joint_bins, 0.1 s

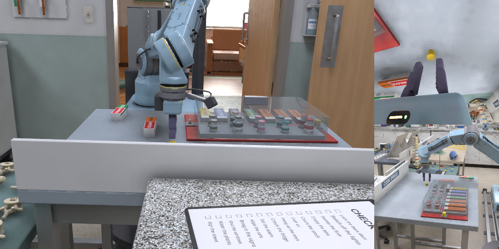R joints -29 52 -35 76 -129 -72 -80, 666 107 907, 0 0 -100, 100 0 0, 29. Torso joints 488. Base. Camera 1495 142 1189, -95 0 -30, -1 100 3

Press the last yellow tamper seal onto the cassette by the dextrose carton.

128 128 128 128 128 128 128 101 128 128 128 128
